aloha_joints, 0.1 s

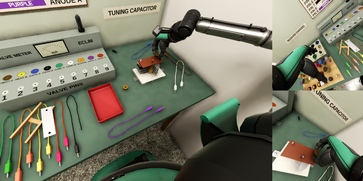R joints 113 87 -112 115 62 -55 48, 505 -382 903, 0 1 -100, 99 -16 0, 28, tips 15 26 124, 24 68 125, 6 69 125, -10 41 64, -22 40 58. L joints 85 127 -52 140 105 -66 20, 320 378 1071, 0 0 -100, -100 0 0, 96, tips 15 12 123, 21 -106 124, 4 -106 125, -13 -107 122, -28 -104 102. Torso joints 221. Base. Head -28 47. Camera 133 -37 1261, 49 -32 -81, -46 -89 7
[1.488, 2.223, -0.902, 2.447, 1.830, -1.144, 0.344, 1.00, 0.015, 0.012, 0.123, 0.021, -0.106, 0.124, 0.004, -0.106, 0.125, -0.013, -0.107, 0.122, -0.028, -0.104, 0.102, 1.977, 1.514, -1.951, 2.011, 1.074, -0.959, 0.830, 0.29, 0.015, 0.026, 0.124, 0.024, 0.068, 0.125, 0.006, 0.069, 0.125, -0.010, 0.041, 0.064, -0.022, 0.040, 0.058, 0.221, 0.000, 0.000, 0.000, -0.481, 0.820]

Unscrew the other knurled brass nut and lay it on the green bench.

[1.487, 2.222, -0.903, 2.446, 1.829, -1.144, 0.344, 1.00, 0.015, 0.012, 0.123, 0.021, -0.106, 0.124, 0.004, -0.106, 0.125, -0.013, -0.107, 0.122, -0.028, -0.104, 0.102, 2.034, 1.380, -2.027, 2.032, 0.911, -1.258, 1.435, 0.29, 0.015, 0.026, 0.124, 0.024, 0.068, 0.125, 0.006, 0.069, 0.125, -0.010, 0.040, 0.065, -0.021, 0.039, 0.059, 0.221, 0.000, 0.000, 0.000, -0.481, 0.820]
